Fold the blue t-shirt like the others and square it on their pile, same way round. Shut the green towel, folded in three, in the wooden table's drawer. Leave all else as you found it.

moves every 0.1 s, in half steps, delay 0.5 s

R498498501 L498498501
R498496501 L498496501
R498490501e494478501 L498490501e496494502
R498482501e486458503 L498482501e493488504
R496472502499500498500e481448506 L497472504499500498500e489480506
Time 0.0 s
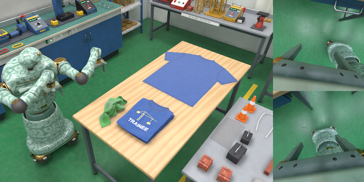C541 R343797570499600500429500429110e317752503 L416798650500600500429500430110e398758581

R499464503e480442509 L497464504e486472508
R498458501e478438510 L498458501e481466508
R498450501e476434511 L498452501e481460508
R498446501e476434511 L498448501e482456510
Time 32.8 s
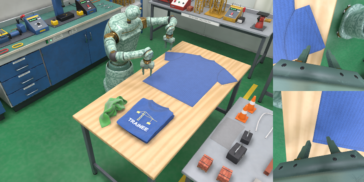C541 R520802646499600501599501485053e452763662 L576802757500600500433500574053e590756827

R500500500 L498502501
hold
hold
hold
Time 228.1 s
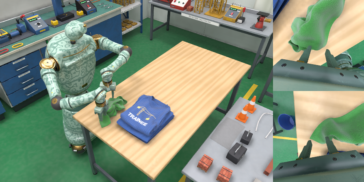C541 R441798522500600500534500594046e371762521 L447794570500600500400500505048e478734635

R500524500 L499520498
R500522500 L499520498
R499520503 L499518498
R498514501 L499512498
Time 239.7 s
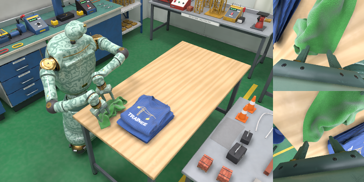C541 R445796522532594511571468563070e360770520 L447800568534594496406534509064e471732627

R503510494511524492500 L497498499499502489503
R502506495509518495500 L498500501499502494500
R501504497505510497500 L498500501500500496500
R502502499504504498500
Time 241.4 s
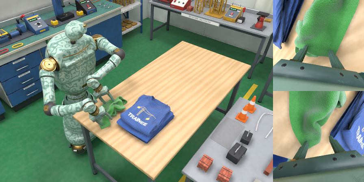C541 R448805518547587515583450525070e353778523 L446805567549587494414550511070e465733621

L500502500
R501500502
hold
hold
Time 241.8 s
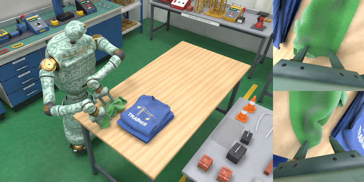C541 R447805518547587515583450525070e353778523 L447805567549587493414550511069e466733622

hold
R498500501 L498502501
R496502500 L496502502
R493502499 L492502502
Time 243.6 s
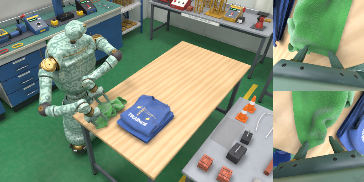C541 R438806519548587515583450525069e344778522 L436806569549587493414550511068e460732617

R488514499 L488514502
R493512499 L492512502
hold
R499512498500500500500
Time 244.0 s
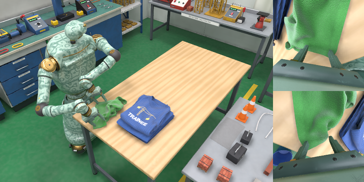C541 R434806519548587515583450525069e339778521 L431806570549587493414550511068e457731615

hold
hold
hold
hold
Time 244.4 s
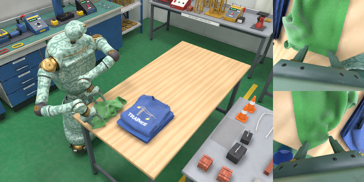C541 R432806518547587515583450525069e338778521 L430806570549587493414550511068e456731615

hold
R499512498499500503500 L498512501503502501500
R499512498498500508500 L498510501502502508500
R500512500497500515500 L500510500504500516500
R501510502494500522500 L501510502505500522500
R501510502491500525497 L501510502504500525497
R500510500492500527500 L501510502503500526500
R500508500492500527500 L503510501504500528500
R500508500491500525500 L500508500504500528500
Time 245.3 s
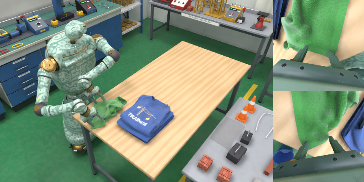C541 R432806518544589514585454525069e340776520 L429806570545589493412546512069e458732616

R501506502493500524497 L500508500503500526500
R500506500494500522500 L498508501503500521497
R500506500494500519500 L501506502502500520500
R498506501495500516500 L500508500502500517500
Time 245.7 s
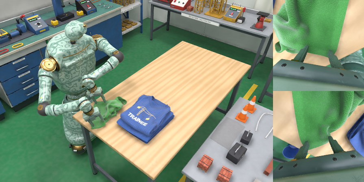C541 R432808518524597508593475528066e349772518 L430808570526597497404526513066e466737621

R499508503495500512500 L500510500502500512500
R500508500497500506500 L498508501500500509500
R498506501498500505500 L498506501
R498506501
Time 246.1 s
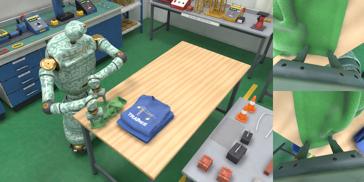C541 R433809518509600503595490528063e357768518 L430810570511599499401511513063e470743626

L500506500
hold
hold
hold
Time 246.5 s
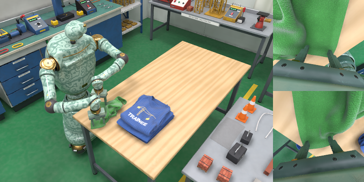C541 R433810518502600501596498529063e360767519 L430811570502600500401502513063e472745628

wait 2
R500508500500498500500 L501506502500500500490
R500508500501498497500 L504506500500500500490
R498508501503500496500 L509506500502500499494
L509506500
R498508501501500497500 L509506500499500498493
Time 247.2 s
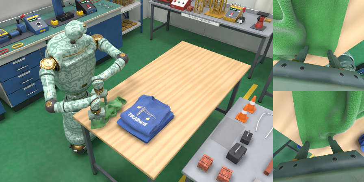C541 R433810518502600501596498529063e360767519 L430811570502600500401502513062e472745628

L512506501499500498500
L512506501502500499493
L511506499
L509506500499500498493
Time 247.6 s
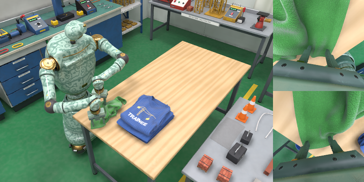C541 R433810518504600502596495529063e359768519 L431811570502600500401502514047e472745628

L509506500
L510506501501500497492
R500506500 L512506501
L509506500502500499494
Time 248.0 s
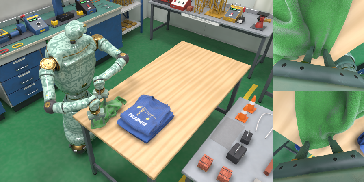C541 R433810518506600502596494529063e358768519 L432811570502600500401502514033e472745629

L511506499
R498508501 L511506499499500498493
L511506499
L510506501502500499494
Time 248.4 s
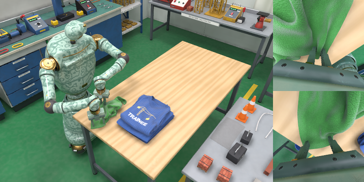C541 R433810518505600502596494529063e358768519 L434811569503600499401503514015e473745629

L512506501502500499494
R500506500 L509506500501500497495
L504506500499500498495
L503508501
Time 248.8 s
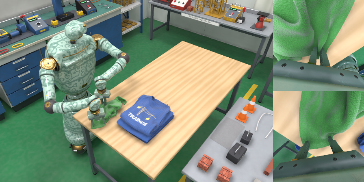C541 R433810518505600502596494529063e358768519 L436811569503600499401503514012e473745630

R500508500
hold
hold
R500508500501500502490
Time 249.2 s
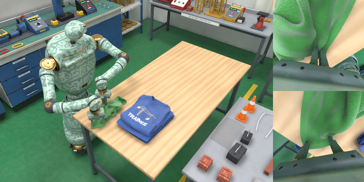C541 R433810518505600502596494529063e358768519 L437811569504600499401504514006e474745630

R503508501500500500490
R505506502500500500490
R506506503500500500495
R509508504502500499490
R509506504
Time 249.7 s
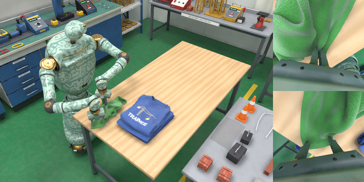C541 R433810518505600502596495529061e359768519 L437811569503600499401504514006e474745630

R508506502501500497490
R508508502501500497490
R508506502501500497493
R509506504
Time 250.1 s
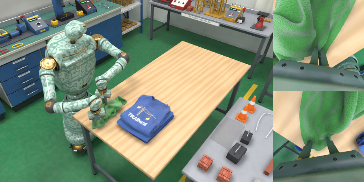C541 R434810519506600502596494529043e360768519 L437811569503600499401504514006e474745630

R508508502501500497492
R508506502
R508506502501500497494
R509506504
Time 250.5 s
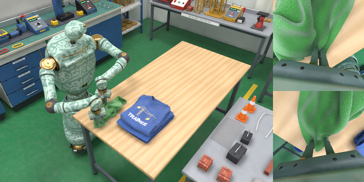C541 R436810519508600503595492529026e360769519 L437811569503600499401504514006e474745630

R509506504501500497493
R508506502500500500493
R508506502500500500500
R508506502
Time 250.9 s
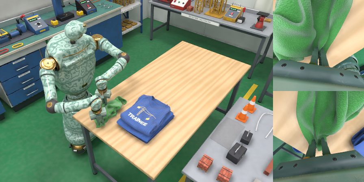C541 R438810520510599503595490528014e361769520 L437811569503600499401504514006e474745630

R508506502
hold
hold
hold
